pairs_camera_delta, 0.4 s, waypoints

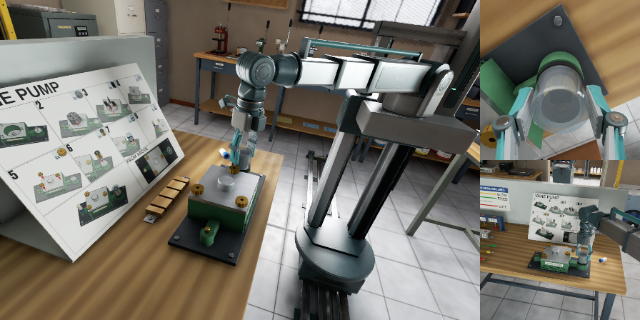R 7 -14 669, -12 85 51, 69 -29 66, 51. Base. Camera 411, 12 -85 -51

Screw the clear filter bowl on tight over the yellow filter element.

position x=+0 y=+0 z=+0 rotation rx=-7.6 ry=+52.2 rz=+31.5 grip=-3 | base forward=+1 left=+0 turn_left=+0.0
